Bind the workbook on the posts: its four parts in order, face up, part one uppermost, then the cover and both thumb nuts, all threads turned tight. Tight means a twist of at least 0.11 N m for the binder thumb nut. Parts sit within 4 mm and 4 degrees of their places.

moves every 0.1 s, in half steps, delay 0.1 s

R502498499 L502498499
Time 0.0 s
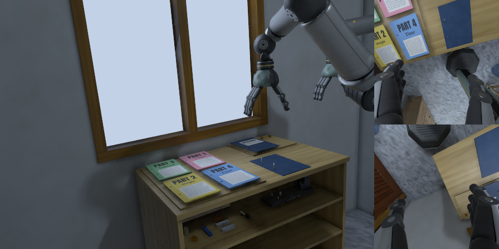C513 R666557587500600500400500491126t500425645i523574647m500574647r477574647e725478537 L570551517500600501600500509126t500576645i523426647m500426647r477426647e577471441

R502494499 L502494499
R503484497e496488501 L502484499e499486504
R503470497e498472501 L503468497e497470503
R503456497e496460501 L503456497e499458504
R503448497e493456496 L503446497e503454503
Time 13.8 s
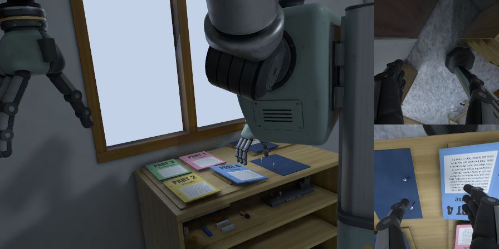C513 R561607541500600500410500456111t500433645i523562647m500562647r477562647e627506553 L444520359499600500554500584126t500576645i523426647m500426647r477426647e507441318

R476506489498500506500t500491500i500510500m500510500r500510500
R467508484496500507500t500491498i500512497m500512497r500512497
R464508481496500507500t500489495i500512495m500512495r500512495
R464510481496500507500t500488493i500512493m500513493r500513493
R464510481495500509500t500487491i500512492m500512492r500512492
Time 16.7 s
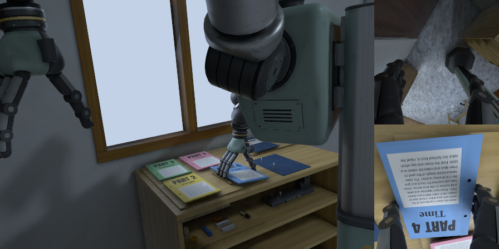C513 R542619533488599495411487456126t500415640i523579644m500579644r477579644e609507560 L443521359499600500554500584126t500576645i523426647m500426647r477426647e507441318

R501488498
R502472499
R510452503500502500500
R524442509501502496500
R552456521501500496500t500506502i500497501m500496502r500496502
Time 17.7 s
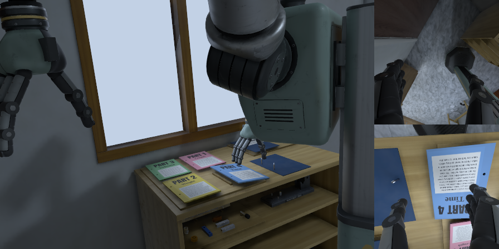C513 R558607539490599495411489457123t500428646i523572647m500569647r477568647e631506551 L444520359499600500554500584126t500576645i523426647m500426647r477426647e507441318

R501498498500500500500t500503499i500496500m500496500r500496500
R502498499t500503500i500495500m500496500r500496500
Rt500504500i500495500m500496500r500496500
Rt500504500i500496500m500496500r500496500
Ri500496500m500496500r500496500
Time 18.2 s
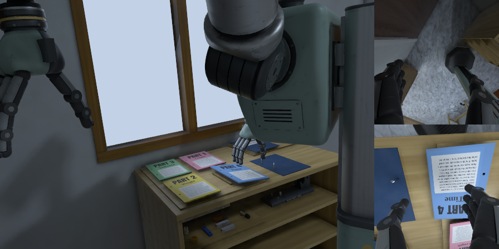C513 R557607539491599495411489457111t500433645i523564647m500562647r477562647e631506551 L444520359499600500554500584126t500576645i523426647m500426647r477426647e507441318

Rt500503500i500496500m500496500r500496500
Rt500503500i500496500m500496500r500496500
Rt500504500i500496500m500496500r500496500
Rt500504500i500496500m500496500r500496500
Rt500504500i500496500m500496500r500496500
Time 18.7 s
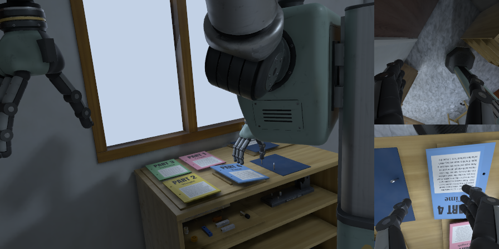C513 R557607539491599495411490457100t500439646i523558647m500556647r477556647e631506551 L443521359499600500554500584126t500576645i523426647m500426647r477426647e507441318

Rt500504500i500496500m500496500r500496500
Ri500495500m500496500r500496500
Rt500504500i500495500m500496500r500496500
Rt500504500i500495500m500496500r500496500
Rt500504500i500495500m500496500r500496500
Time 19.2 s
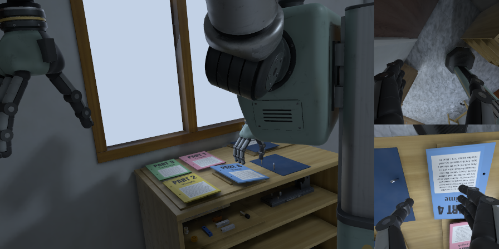C513 R557607539491599495411490457090t500443646i523552647m500551647r477551647e631506551 L443521359499600500554500584126t500576645i523426647m500426647r477426647e507441318

Rt500504500i500495500m500496500r500496500
Rt500504500i500495500m500495500r500496500
Rt500505500i500495500m500495500r500496500
Ri500495500m500495500r500496500
Rt500505500i500495500m500495500r500496500
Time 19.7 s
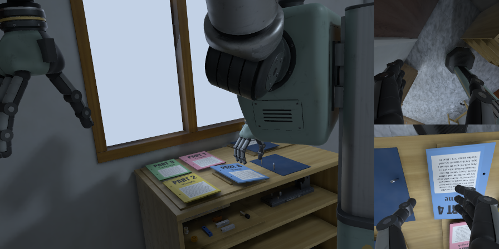C513 R557607539491599495411490457079t500448645i523545647m500545647r477545647e631506551 L443521359499600500554500584126t500576645i523426647m500426647r477426647e507441318

Rt500505500i500495500m500495500r500495500
R499500498t500500499i500507500m500507500r500506500
R488502492t500495500i500512500m500512500r500510500
R477506487t500490500i500515500m500515500r500514500
R470508483t500488500i500513500m500513500r500513500
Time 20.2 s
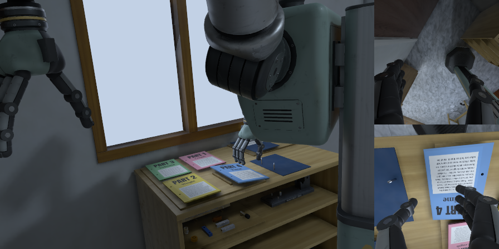C513 R555608538491599495411490457086t500448645i523551647m500551647r477551647e627506553 L444521359499600500554500584126t500576645i523426647m500426647r477426647e507441318

R470508483t500487500i500512500m500512500r500512500
R470508483t500488499i500511499m500511499r500511499
R470508483500500500500t500489500i500511499m500511499r500511499
R469510485t500490500i500508500m500511499r500512499
R473514486t500490499i500511498m500511498r500511498
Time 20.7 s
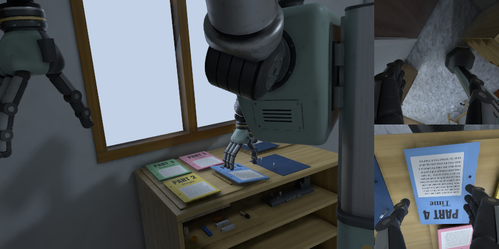C513 R547610534491599496411490456117t500432645i523567646m500567647r477567647e617506557 L443521359499600500554500584126t500576645i523426647m500426647r477426647e507441318

R479518488t500488496i500512496m500511496r500511496
R484522491500500500500t500487494i500513494m500511494r500511494
R491524493t500485492i500513493m500512493r500512493
R497522497t500485491i500512492m500512492r500512492
R499520498t500487490i500511492m500512492r500511492
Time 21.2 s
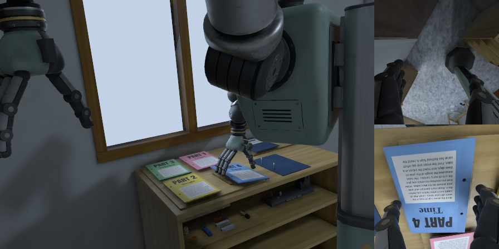C513 R542616532491600495411490456126t500415640i523585640m500584640r477585640e608508560 L443521359499600500554500584126t500576645i523426647m500426647r477426647e507441318

R499518498t500491493m500508495r500508495
R499514498i500505497
R497510497r500502499
R493506496
R491502495
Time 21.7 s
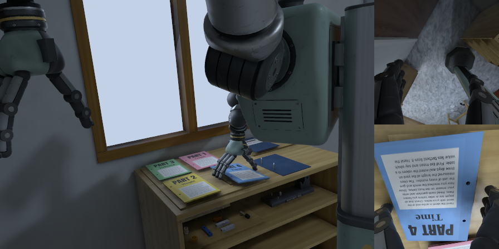C513 R540621532491600496411490456126t500405632i523595633m500594634r477594634e604509561 L443521359499600500554500584126t500576645i523426647m500426647r477426647e507441318

R488498492
R486496490e474496503
R484496489
R484496491
R486494492
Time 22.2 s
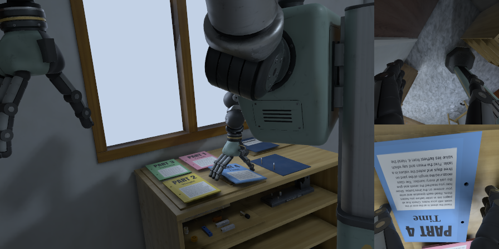C513 R536620530491600496411490456126t500404631i523595633m500594634r477594634e598509562 L443521359499600500554500584126t500576645i523426647m500426647r477426647e507441318

R490494493
R493494496
Rt500501501
hold
R502498499 L502498499
hold
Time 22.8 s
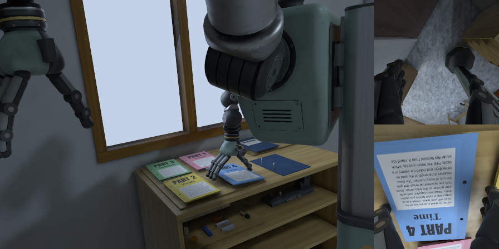C513 R535619529491600496411490456126t500404631i523595633m500594634r477594634e597509562 L443521359499600500554500584126t500576645i523426647m500426647r477426647e507441318

hold
R504498501
R506498502t500502500
hold
Rt500501500
Rt500499500
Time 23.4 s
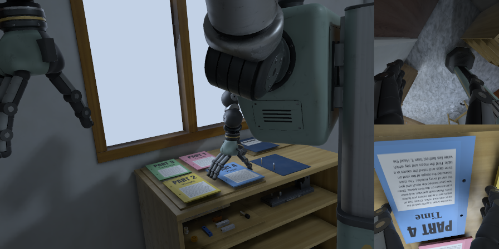C513 R535619529491600496411490456126t500406632i523595633m500594634r477594634e598509562 L443520359499600500554500584126t500576645i523426647m500426647r477426647e507441318

hold
Rt500499500i500498502m500498502r500498502
hold
Ri500495504m500495504r500495504
Ri500495504m500495504r500495504
Ri500495503m500494503r500495503
Ri500494503m500494503r500494503
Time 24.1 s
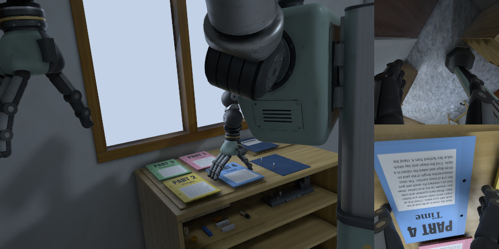C513 R535619529491600496411490456126t500404631i523590637m500589638r477590638e598509562 L443521359499600500554500584126t500576645i523426647m500426647r477426647e507441318

Ri500494503m500494503r500494503
Ri500494503m500494503r500494503
Ri500494503m500494503r500494503
Ri500494503m500494503r500494503
Ri500494503m500494503r500494503
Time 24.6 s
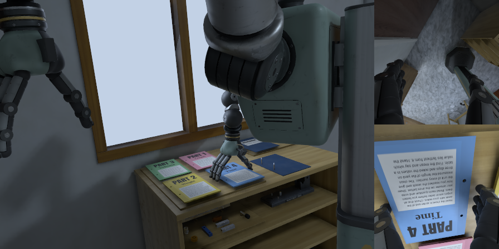C513 R535619529491600496411490456126t500404631i523581642m500581642r477581642e598509562 L443521359499600500554500584126t500576645i523426647m500426647r477426647e507441318

Ri500494503m500494503r500494503
Ri500494502m500494502r500494502
Ri500494502m500494502r500494502
Ri500494502m500494502r500494502
Ri500494502m500494502r500494502
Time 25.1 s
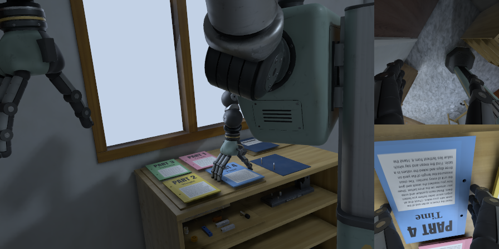C513 R535619529491600496411490456126t500404631i523573645m500572645r477573645e598509562 L443521359499600500554500584126t500576645i523426647m500426647r477426647e507441318

Ri500494502m500494502r500494502
Ri500494502m500494502r500494502
Ri500494502m500494502r500494502
Ri500494502m500494502r500494502
Ri500495501m500496501
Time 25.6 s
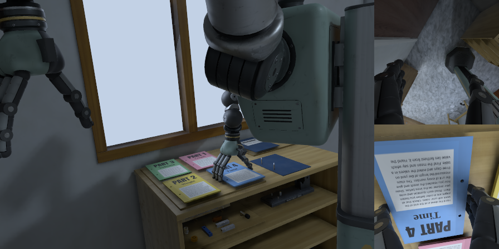C513 R535619529491599496411490456126t500403630i523567647m500567647r477567647e598509562 L443521359499600500554500584126t500576645i523426647m500426647r477426647e507441318

Rt500503502i500497501r500497501
R502498499m500498500r500499500
R502496499i500499500m500499500
R500492500
R500490500
R502488501
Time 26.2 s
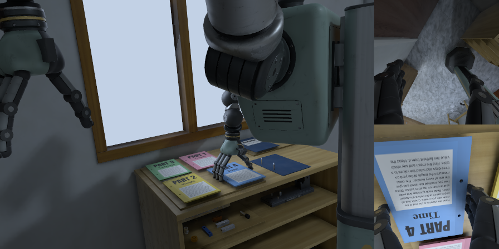C513 R535618529491600495411490456126t500403630i523566648m500566647r477566648e598508562 L443521359499600500554500584126t500576645i523426647m500426647r477426647e507441318

R502486499i500498501m500497501r500497501
Ri500498501
hold
hold
Ri500499500
hold
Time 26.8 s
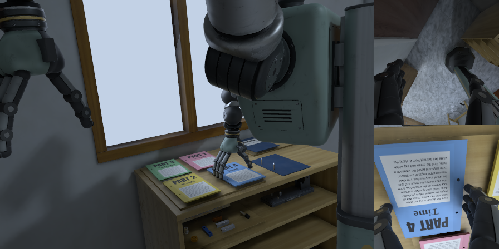C513 R535616529491600496411490456126t500405632i523563648m500563648r477563648e599508562 L443521359499600500554500584126t500576645i523426647m500426647r477426647e507441318

R502494499
R502478499
R502456501
R502436501
R502428499
R501440498
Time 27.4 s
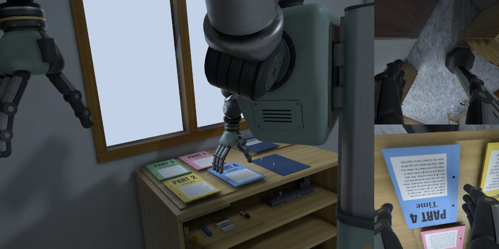C513 R535608529491599496411490456126t500405632i523563648m500563648r477563649e602505561 L443521359499600500554500584126t500576645i523426647m500426647r477426647e507441318

R501460498
R502482501
hold
hold
hold
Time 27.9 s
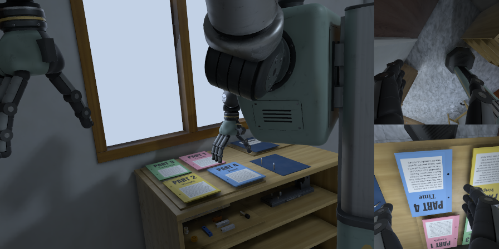C513 R535599529491599496410490457126t500405632i523563648m500563648r477563649e604502561 L443521359499600500554500584126t500576645i523426647m500426647r477426647e507441318

hold
L502500499500498500500
L500502500502496501500
L498504499502492501500
L496508501504490501500
L494510500504486501500
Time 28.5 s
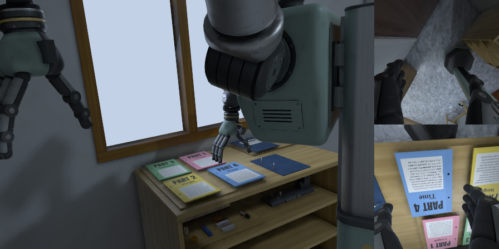C513 R535599529491600496411490456126t500405632i523563648m500563648r477563649e604502561 L443521359499600501551500586126t500576645i523426647m500426647r477426647e506441317

L493514502506480502500
L491516504506476500500e491514489
L491518504508474500500e490514491
L488522507508472500500e487520486
L485524508510468501500e484526483
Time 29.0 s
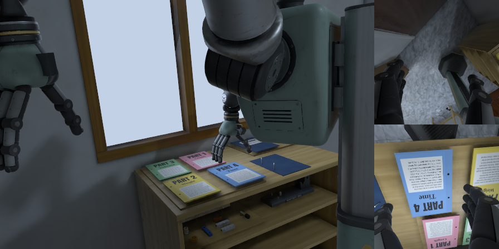C513 R535599529491600496411490456126t500405632i523563648m500563648r477563649e604502561 L440525360498600506534495594126t500576645i523426647m500426647r477426647e504445314

L485528510511464499500e483528480
L484530512513460498500e481530480
L484532514514456496500e481534480
L482534518514454496500e478538481
L483534522514452494500e478540481
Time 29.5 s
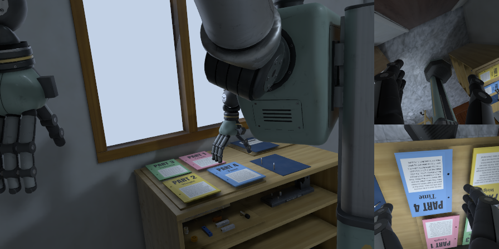C513 R535599529491600496411490456126t500405632i523563648m500563648r477563649e604502561 L435533364497599516500484599126t500576645i523426647m500426647r477426647e500453309

L482536526517450492500e478540481
L482540528517448490500e476544483
L480540532518446488500e473546484
L481540536518444487500e471550485
L485540539519442485500e472550488
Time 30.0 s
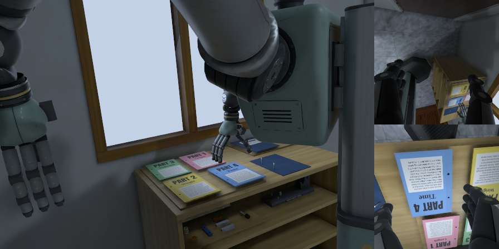C513 R535599529491600496411490456126t500405632i523563648m500563648r477563649e604502561 L430544372494595530453471583126t500576645i523426647m500426647r477426647e493465304

L485540544522442481500e474552490
L486542548523440479500
L487540552522440475500
L490538555522440473500
L490538557523440471500
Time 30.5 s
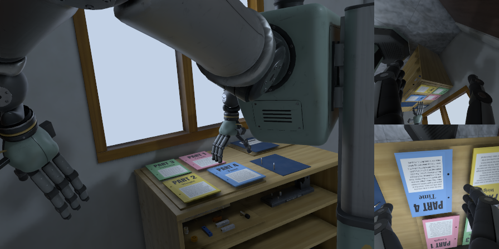C513 R535599529491600496411490456126t500405632i523563648m500563648r477563649e604502561 L425555385492589544412473539126t500576645i523426647m500426647r477426647e485479302

L493536560521442469500
L496534563522442467500
L498534566523442465500
L499530568523444463500
L501528571522444459500
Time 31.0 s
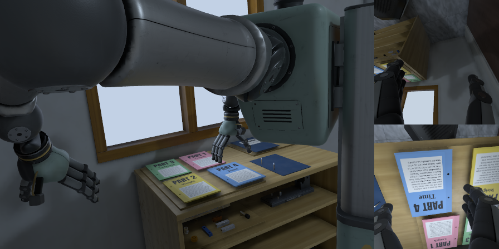C513 R535599529491600496411490456126t500405632i523563648m500563648r477563649e604502561 L422565402490581558401500483126t500576645i523426647m500426647r477426647e477493303

L504526572522446459500
L509524571522448459500
L511522572521450456500e471552523
L511518572521452456500e471548527
L513514570519456455500e473544528
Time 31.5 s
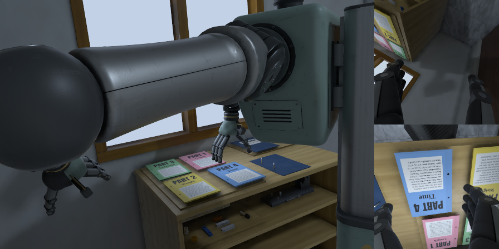C513 R535599529491600496411490456126t500405632i523563648m500563648r477563649e604502561 L423572422489572568430543444126t500576645i523426647m500426647r477426647e469508309

L516516567519458455500e475544530
L517512565518460457500e477540531
L519510564516462457500e476536533
L520508562516464459500e478534533
L519506557513468460500e480534532
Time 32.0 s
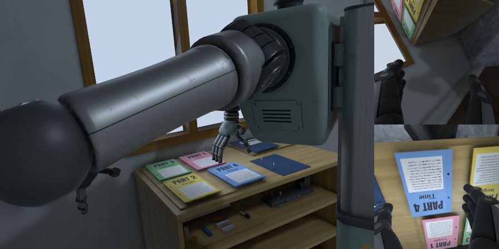C513 R535599529491600496411490456126t500405632i523563648m500563648r477563649e604502561 L427576441490564576479574436126t500576645i523426647m500426647r477426647e462519317

L522506554513470460500e483532530
L521502550512472464500e484524529
L520502545512474466500e485524529
L521502543511476468500e488526528
L520502539509480469500e488522528
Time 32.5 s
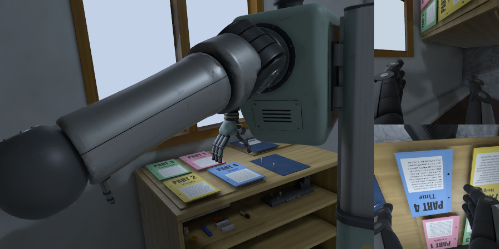C513 R535599529491600496411490456126t500405632i523563648m500563648r477563649e604502561 L431578456490558581524580446126t500576645i523426647m500426647r477426647e458526324

L517498536508482473500e488518526
L516500532507484475500e490514522
L518502526506486479500e492514521
L513498520505488483500e493510517
L513498518504492485500e494508515
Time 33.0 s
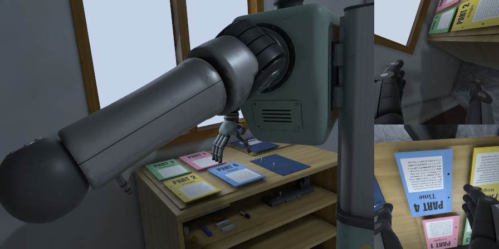C513 R535599529491600496411490456126t500405632i523563648m500563648r477563649e604502561 L436578465490554583552574458126t500576645i523426647m500426647r477426647e455531331

L509498513503494488500e495506511
L506498508502494492500e498506508
L505498504e498504506
L504498501
hold
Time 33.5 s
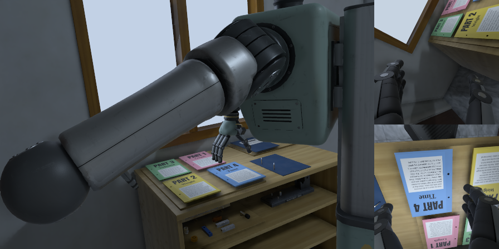C513 R535599529491600496411490456126t500405632i523563648m500563648r477563649e604502561 L438578469491553584562569463126t500576645i523426647m500426647r477426647e454532333

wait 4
L503498497
hold
hold
hold
B500499496
B498495484
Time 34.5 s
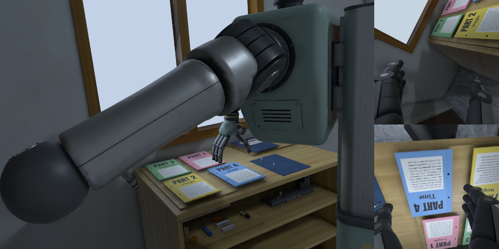C513 R535599529491600496411490456126t500405632i523563648m500563648r477563649e604502561 L438578469491553584562569463126t500576645i523426647m500426647r477426647e454532333

B495491466
L506496502500500500500 B493486450
B491483441
B491483439
B492485445
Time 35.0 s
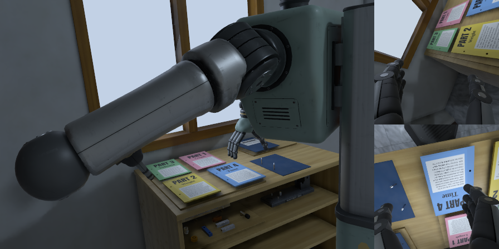C513 R560599537491600497405490471126t500405632i523563648m500563648r477563649e638502556 L455578493505553585555569454126t500576645i523426647m500426647r477426647e448532359

B494489457
B497493475
hold
hold
hold
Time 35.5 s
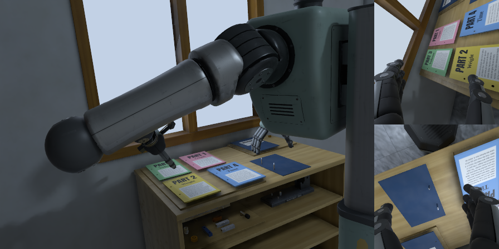C513 R578599540490599498402490482126t500405632i523563648m500563648r477563649e652502552 L468578508514553584550569448126t500576645i523426647m500426647r477426647e447532372

hold
hold
hold
hold
hold
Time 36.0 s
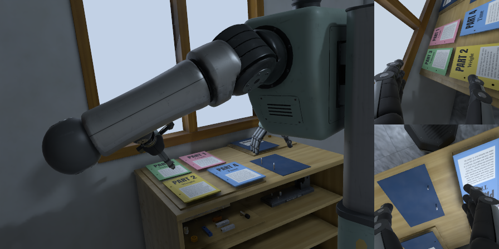C513 R577599540490600498402490482126t500405632i523563648m500563648r477563649e652502552 L468578507514553584550569448126t500576645i523426647m500426647r477426647e447532372

R497498497502488499500t500517510i500504498m500504498r500504498 L512504503
R495498496502472499500t500526513i500505498m500505498r500505498 L524508509
R490500497505454497500t500524513i500502499m500502499r500503499 L535512514
R487500496505438497500t500514506i500501499m500501499r500501499 L537512517
R483498495507424496500r500501500 L541514518
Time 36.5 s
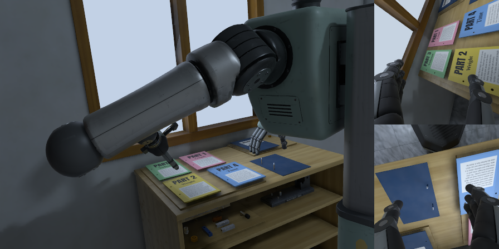C513 R576599539492600498410492457122t500427644i523566647m500566647r477567647e648502554 L473580510514553584550569448126t500576645i523426647m500426647r477426647e448536376

R481498495509416496500t500506502i500499500m500499500r500499500e456488516 L543516518
R479498494509412496500t500501500i500501500m500501500 L543516518
R479498494508410494500t500501500i500499500m500499500r500499500 L543514518
R481500495508410494500t500501500i500501500m500501500 L544514521
R481502495509410496500t500501500m500499500 L544516521
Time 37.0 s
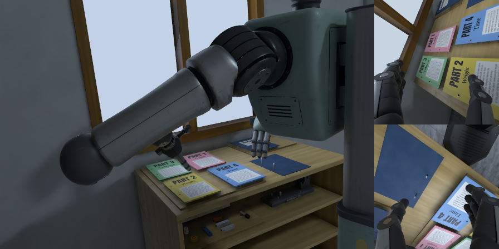C513 R571599538497600501461499408117t500431645i523566647m500566647r477566647e638500557 L483584515514553584550569448126t500576645i523426647m500426647r477426647e449542382

R481502495509410496500i500501500m500501500e458490509 L545516519e510522532
R479502492509412496500 L543516518
R472504490508412502500 L541514518
R468508489504412507500 L539516517
R465510490504410509500m500499500e491506502 L539514517
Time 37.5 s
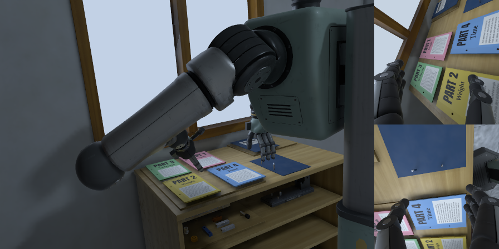C513 R564600537496600506542507409116t500432645i523567646m500567647r477566647e628499560 L494589521514553584550569448126t500576645i523426647m500426647r477426647e452549390

R466512488505410510500e491504502 L537514515
R464514488505412510500e491504502 L532514513
R464514488504412509500 L528514510
R464512488504410509500 L524510509
R466512488504412509500 L521510508
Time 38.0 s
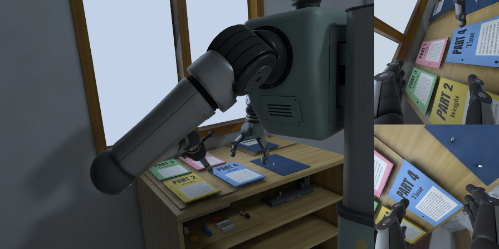C513 R554604534485599501595515471115t500433645i523567646m500566647r477566647e626501560 L503593525513553584550569448126t500576645i523426647m500426647r477426647e456555396

R468512489504420509500 L519510507
R474510490504432509500 L517508505
R481506493502450507500e485498502 L515508504
R489504495501468502500 L515506504
R494500498501486502500 L510502501
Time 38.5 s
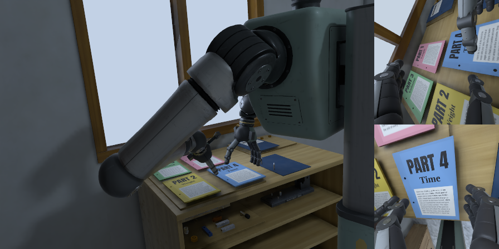C513 R546607532480598491591522537115t500433645i523567646m500566647r477566647e623502561 L508596528513553584550569448126t500576645i523426647m500426647r477426647e459558400

hold
R502498499500500500500
hold
R499500498 L501502498
R497514497 L501514498502500501500
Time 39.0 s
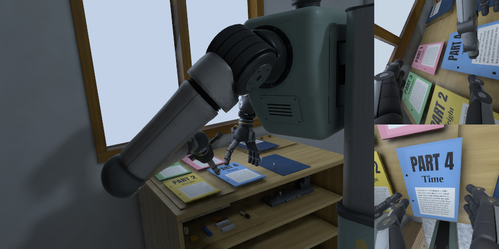C513 R546607532480597490588522542115t500433645i523567646m500566647r477566647e622502561 L509597528513553584550569448126t500576645i523426647m500426647r477426647e460559400

R497528497 L501526498
R499530496 L501528498501498502500
R499522498 L502522499
R497512497 L504512499
R493504494 L508504500
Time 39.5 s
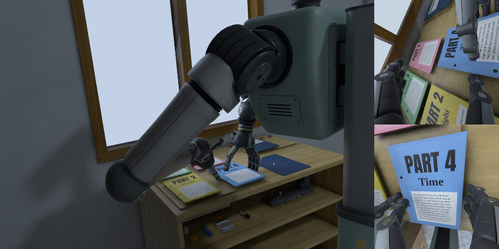C513 R545614532480598490588522542115t500433645i523567646m500566647r477566647e620505561 L509603528512553584550570449126t500576645i523426647m500426647r477426647e462562399

R491500493 L510500503e499498510
R493498494 L510500503
R495498496
Ri500498500
L506500502502500499500
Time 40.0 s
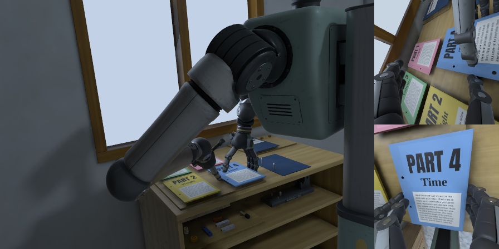C513 R543614531481598490588522542117t500433645i523568646m500568646r477568646e617506561 L510603529512553584549570448126t500575645i523426647m500426647r477426647e462562401

Ri500497501
Rm500497501r500497500 Lt500502499
hold
R495498496i500496501m500496501r500496500
R493498494r500496501 L508498502
R493496494i500495501
Rm500495502r500495502 L508496502t500503499
R495490496m500494502r500494502 L508492500
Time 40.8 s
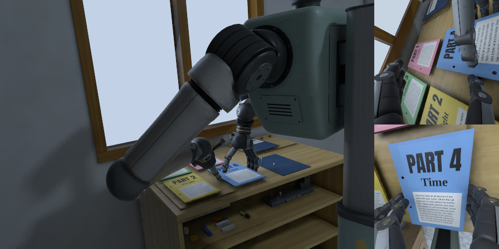C513 R543614531481598491588521542118t500432645i523568646m500568646r477568645e617506561 L510603529513553584549570448126t500575645i523426647m500426647r477426647e462561401

R495484496i500494502r500493502 L508486500
R495480495i500493502m500493502 L508480500
R495480495r500492503 L508478500
Ri500493502m500492502 L506484500t500499500
R493492496i500493502r500491503 L506492502
